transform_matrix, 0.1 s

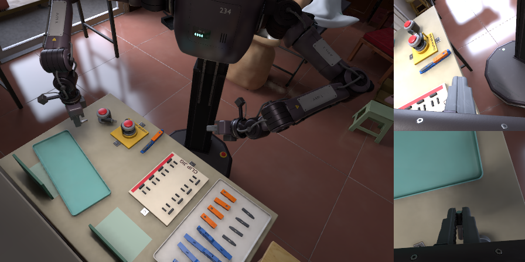R 396 -441 84, 5 -4 -100, -71 -71 -1, 8. L 335 74 170, -32 -69 -65, -57 69 -45, 0. Base. Camera 973 91 908, -64 -7 -77, -23 97 10
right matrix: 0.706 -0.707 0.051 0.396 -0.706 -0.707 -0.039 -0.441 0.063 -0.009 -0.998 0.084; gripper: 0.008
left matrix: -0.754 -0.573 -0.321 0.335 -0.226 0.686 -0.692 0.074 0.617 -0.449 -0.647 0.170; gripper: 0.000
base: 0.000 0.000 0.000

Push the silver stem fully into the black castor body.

right matrix: 0.544 -0.838 0.035 0.375 -0.837 -0.545 -0.041 -0.422 0.053 -0.007 -0.999 0.084; gripper: 0.000
left matrix: -0.908 -0.202 -0.366 0.336 0.153 0.653 -0.741 0.024 0.389 -0.729 -0.563 0.162; gripper: 0.001
